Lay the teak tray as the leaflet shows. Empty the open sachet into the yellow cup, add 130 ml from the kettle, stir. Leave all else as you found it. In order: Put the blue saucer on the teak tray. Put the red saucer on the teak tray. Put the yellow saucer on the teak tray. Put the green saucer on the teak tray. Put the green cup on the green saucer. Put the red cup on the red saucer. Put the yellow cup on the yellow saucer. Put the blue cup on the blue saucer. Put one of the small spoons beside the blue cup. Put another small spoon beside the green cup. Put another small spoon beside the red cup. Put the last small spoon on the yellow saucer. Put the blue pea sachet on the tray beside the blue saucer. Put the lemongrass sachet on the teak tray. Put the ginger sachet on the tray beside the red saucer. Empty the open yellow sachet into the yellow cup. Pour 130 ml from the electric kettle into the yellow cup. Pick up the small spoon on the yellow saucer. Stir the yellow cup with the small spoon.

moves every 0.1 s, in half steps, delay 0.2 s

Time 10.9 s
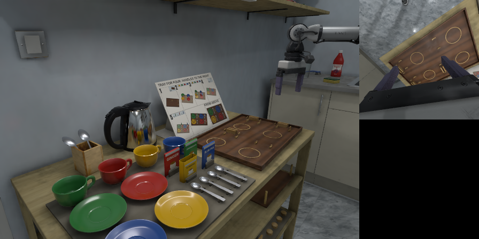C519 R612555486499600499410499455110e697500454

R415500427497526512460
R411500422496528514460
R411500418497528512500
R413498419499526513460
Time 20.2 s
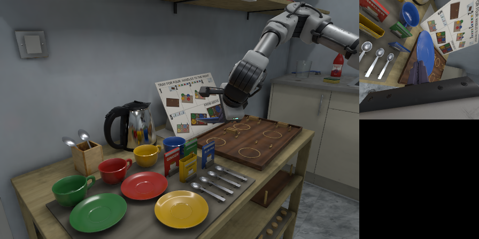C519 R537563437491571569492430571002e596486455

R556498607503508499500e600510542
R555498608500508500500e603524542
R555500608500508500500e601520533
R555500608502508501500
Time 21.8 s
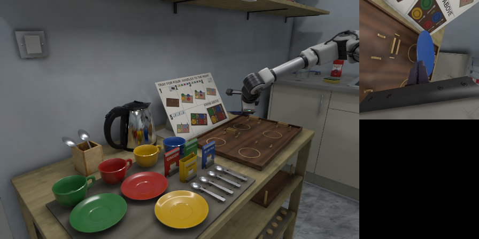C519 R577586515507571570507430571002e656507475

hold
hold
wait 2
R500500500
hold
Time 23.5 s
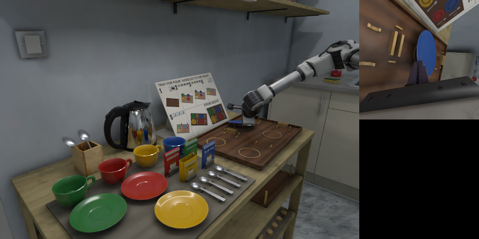C519 R580602519508570571508428569002e654516476

R501530498
R502520501
hold
hold
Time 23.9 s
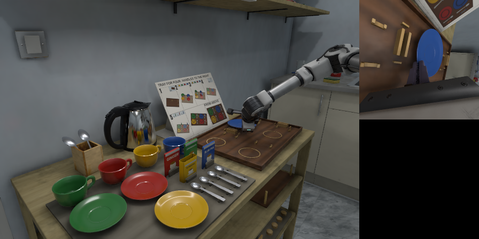C519 R580607518508570571508428569004e653519477

R500500500500500500500
hold
hold
hold
R500500500500500500500
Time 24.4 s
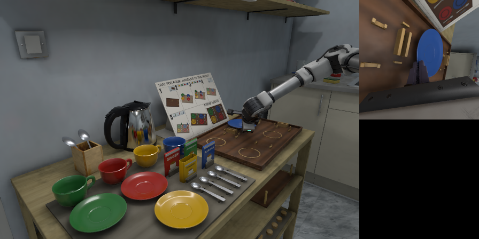C519 R580607518508569572508427568004e653520477

hold
hold
hold
R500502500498500499510
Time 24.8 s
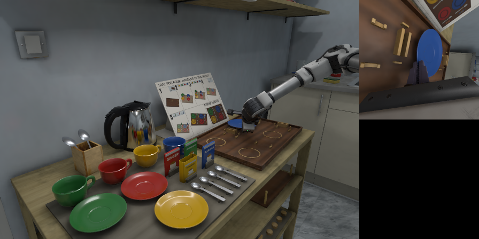C519 R580606518508568573508427567003e652520477

R500502500497500501500
hold
hold
hold
hold
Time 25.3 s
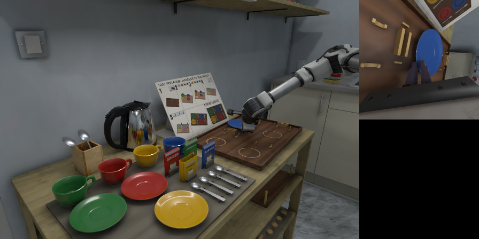C519 R580607518508568573509427568013e652520477

R502510501494500499500
R501518503488498497486
R501516503489498498500
hold
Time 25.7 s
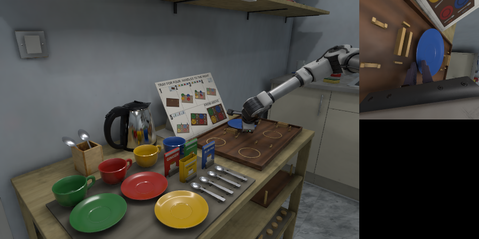C519 R580608518508570571508429570013e653520477

hold
hold
hold
hold
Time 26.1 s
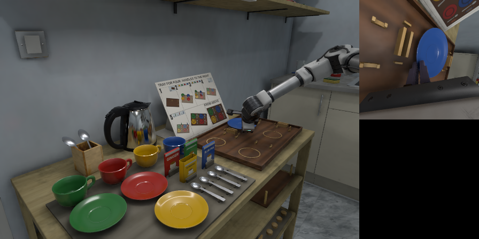C519 R580608518508572569508431572006e653520477

R500508500496500500500
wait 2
R502504501
R502500501
R503504502497500498500
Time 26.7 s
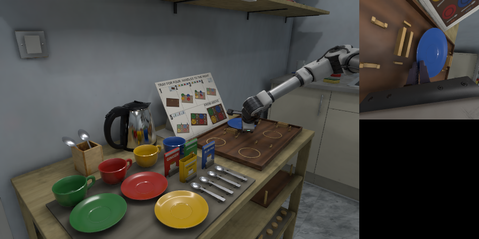C519 R580608518507572569508430571005e653520477

R503512499
R503514499
hold
hold
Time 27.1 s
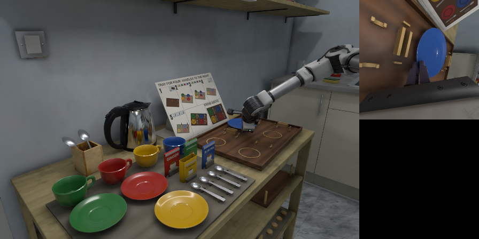C519 R580608518507571570508430571005e653520477

R500502500500500500500
hold
R500502500
hold
R500502500500500500500
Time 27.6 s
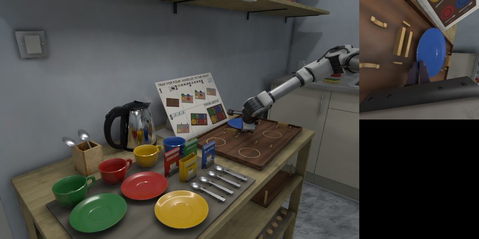C519 R580608518507570571509429570005e653520477

R500502500
hold
hold
R500504500497500501510
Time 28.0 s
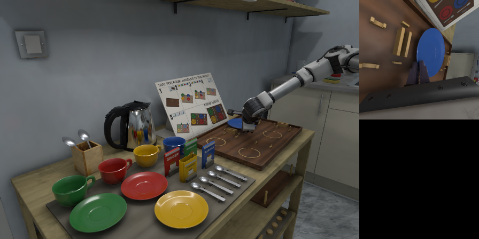C519 R580607518507569572509428569004e653520477

R500504500497500501508
hold
hold
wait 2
R500508500494500499500
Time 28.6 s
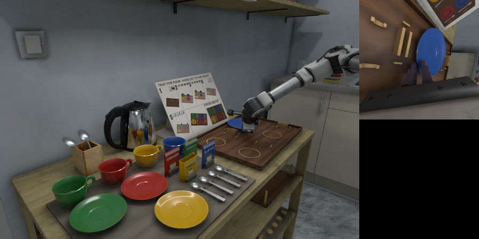C519 R580608518507570571509428569012e653520477

R500514500490500497487
R500516500
hold
hold
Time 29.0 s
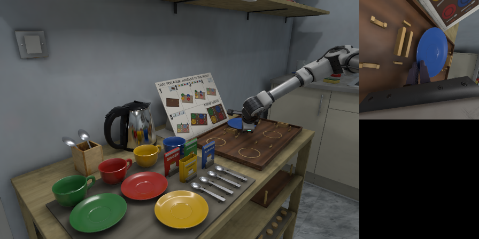C519 R580608518508572569508431571006e653520477

hold
hold
hold
hold
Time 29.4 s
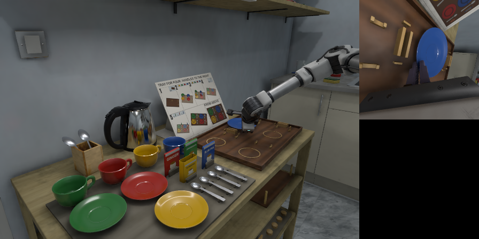C519 R580608518508571570508430571005e653520477

R501508498
R503504499
R504508498
R504512498
R502514497
hold
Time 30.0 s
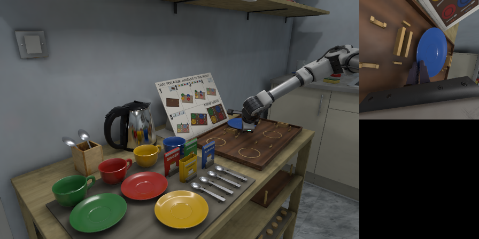C519 R580608518507572569508430571005e653520477

hold
R499502502500500500500
hold
hold
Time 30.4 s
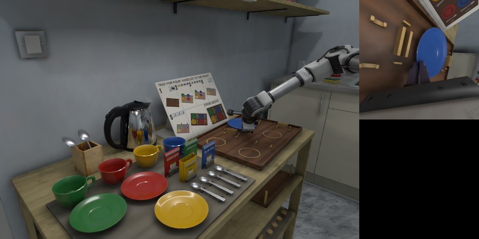C519 R580608518508571570508430571005e653520477

hold
R500502500500500500500
hold
hold
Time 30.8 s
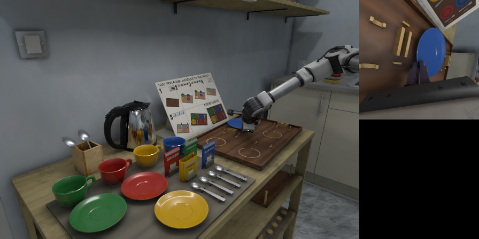C519 R580608519507570571508429570005e653520477

hold
hold
R500500500500500500500
hold
hold
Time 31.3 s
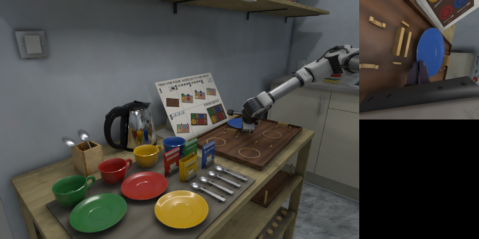C519 R580607519508569572508428569004e653520477

hold
R500504500497500501510
R500504500497500501509
hold
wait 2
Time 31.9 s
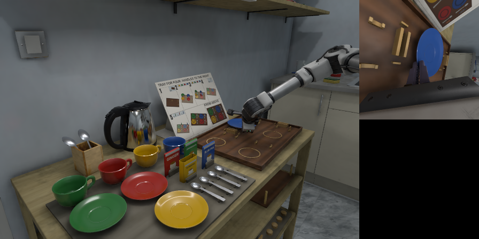C519 R580607519508568573508427568005e653520477

hold
hold
hold
R499512497496500500500
R499522497494500499487
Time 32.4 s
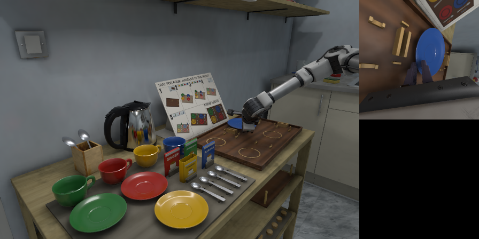C519 R580607519508569572508428568013e653520477

R499522497
hold
hold
hold
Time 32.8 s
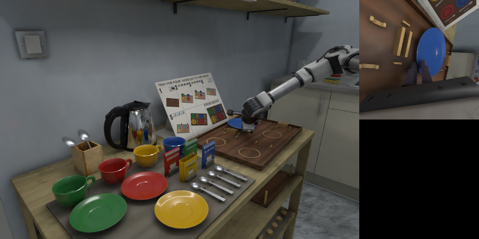C519 R580608518508570571508428569012e653521477

hold
hold
hold
hold
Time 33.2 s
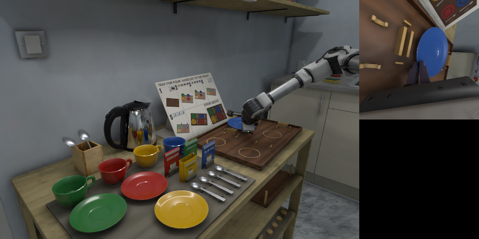C519 R580608518508569572508428569005e652521477

hold
R502512501
R503508499
R504512498
R502518497
R502520497
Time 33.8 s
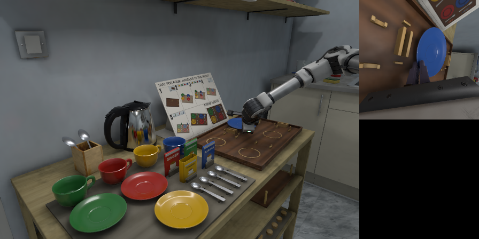C519 R580608518508569572508428569005e653521477

hold
hold
R499502502500500500500
hold
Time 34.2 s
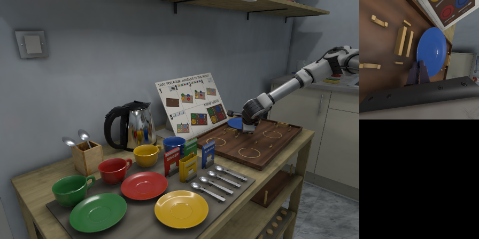C519 R580608518508568572508427568005e652521477

hold
hold
R500500500500500500500
hold
hold
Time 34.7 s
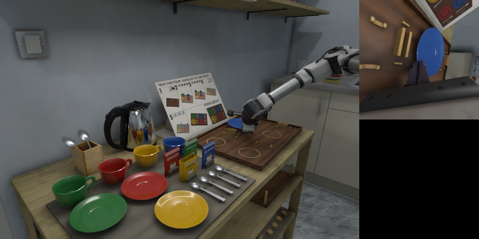C519 R580608518508567573509426567004e652521477

hold
hold
R500500500500500500500
hold
hold
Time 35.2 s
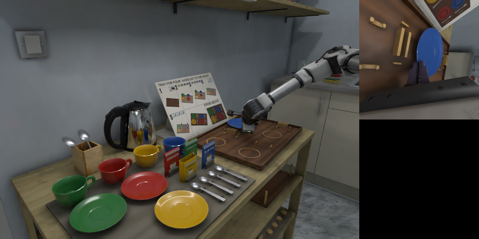C519 R580607518508566574509425566004e652521477

hold
R500506500497500501510
hold
hold
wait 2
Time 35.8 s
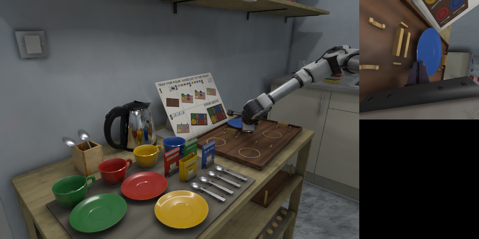C519 R580606518508565575509424565003e652521477

hold
hold
hold
hold
